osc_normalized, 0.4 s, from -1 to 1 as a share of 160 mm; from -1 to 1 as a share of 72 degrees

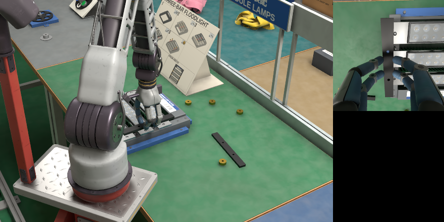R 644 48 97, 0 0 -100, 58 81 0, 19, tips 19 -18 146, 18 17 146, -18 17 146, -18 -18 146. Base. Camera -666 -590 1128, 76 33 -56, 40 -92 0

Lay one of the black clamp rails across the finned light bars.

[0.014, 0.025, -0.011, 0.000, 0.000, 0.000, 0.94, 0.000, 0.000, 0.000, 0.000, 0.000, 0.000, 0.000, 0.000, 0.000, 0.000, 0.000, 0.000, 0.000, 0.000, 0.000]
